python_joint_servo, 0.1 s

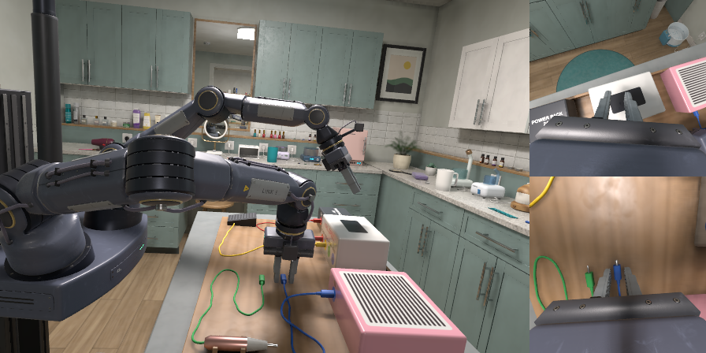R joints 18 66 53 74 -61 72 -50, 572 -83 872, -1 17 -98, 100 5 -1, 24. L joints -14 56 -5 40 -10 53 -9, 763 96 1064, 54 -19 -82, -33 -94 0, 24. Torso joints 510. Base. Camera 507 -807 1249, 0 98 -19, 100 1 8
right.servo_j([0.311, 1.158, 0.922, 1.294, -1.072, 1.259, -0.867])
right.gripper.move(0.024)
left.servo_j([-0.242, 0.981, -0.094, 0.698, -0.172, 0.923, -0.162])
left.gripper.move(0.024)
torso.move(0.510)
base.move(0.000, 0.000, 0.000)

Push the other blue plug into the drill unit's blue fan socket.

right.servo_j([0.312, 1.154, 0.920, 1.303, -1.077, 1.251, -0.862])
right.gripper.move(0.000)
